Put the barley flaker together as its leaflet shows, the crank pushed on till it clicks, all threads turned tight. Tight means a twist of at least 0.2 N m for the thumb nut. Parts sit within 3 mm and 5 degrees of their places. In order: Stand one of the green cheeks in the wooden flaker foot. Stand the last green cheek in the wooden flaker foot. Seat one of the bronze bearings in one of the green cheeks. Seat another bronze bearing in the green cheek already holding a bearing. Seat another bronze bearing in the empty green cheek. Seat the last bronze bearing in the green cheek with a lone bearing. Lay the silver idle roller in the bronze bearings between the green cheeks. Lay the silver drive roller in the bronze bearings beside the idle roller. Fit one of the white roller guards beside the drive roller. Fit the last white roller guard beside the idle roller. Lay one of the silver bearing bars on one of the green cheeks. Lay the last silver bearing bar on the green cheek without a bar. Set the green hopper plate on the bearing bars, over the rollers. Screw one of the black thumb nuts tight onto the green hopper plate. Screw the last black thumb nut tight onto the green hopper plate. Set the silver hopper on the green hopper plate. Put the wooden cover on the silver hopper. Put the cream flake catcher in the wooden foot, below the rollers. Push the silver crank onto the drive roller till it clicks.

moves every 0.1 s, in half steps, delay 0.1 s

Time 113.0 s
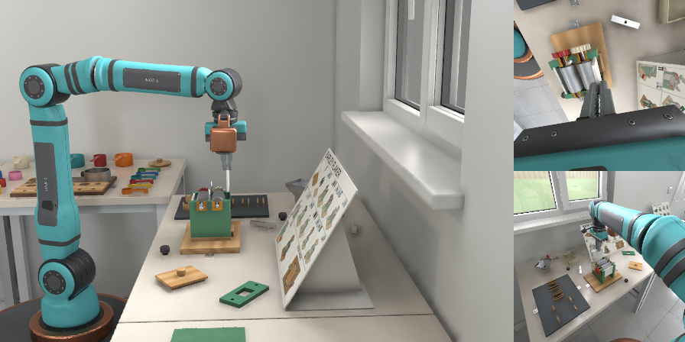C514 R476596652501600500600499501004

hold
hold
R499512501
R497526503
R497540503
R499546501
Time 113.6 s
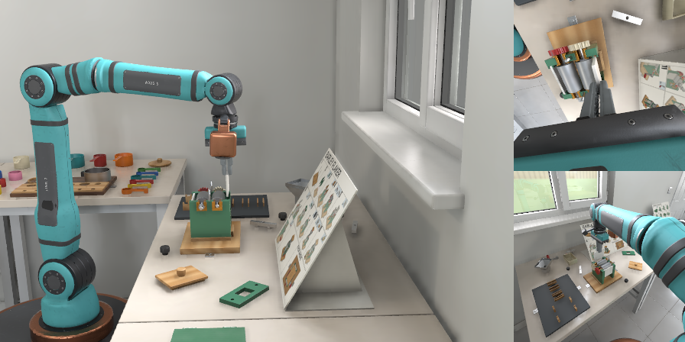C514 R476599651500600500600500501004

R497550500
R497550500
R497546500
R499536501
R499522501
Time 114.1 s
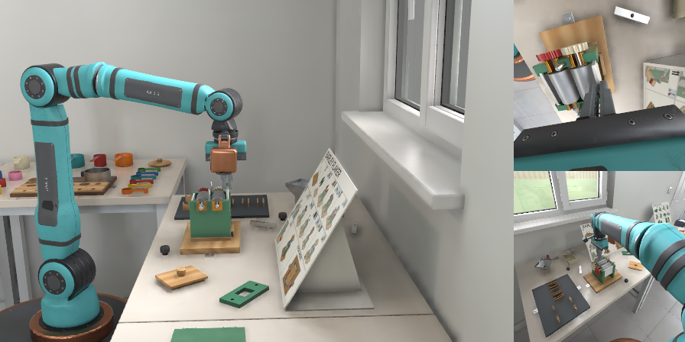C514 R476609651500600500600500501004

R499510501
hold
hold
hold
R499498501500500500510
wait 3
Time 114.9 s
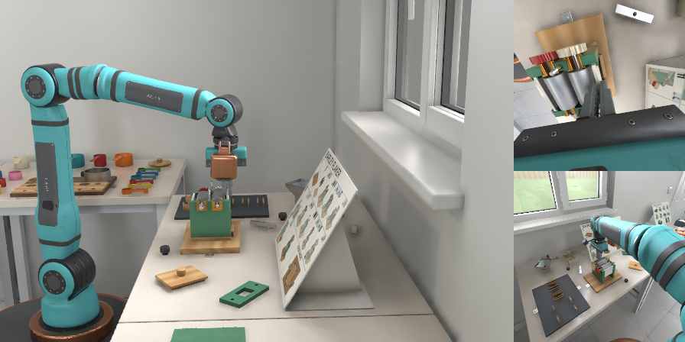C514 R476612651500600500600500501004

hold
hold
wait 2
R500484500500498500500
R501472501500494500500
R512470508500484500500
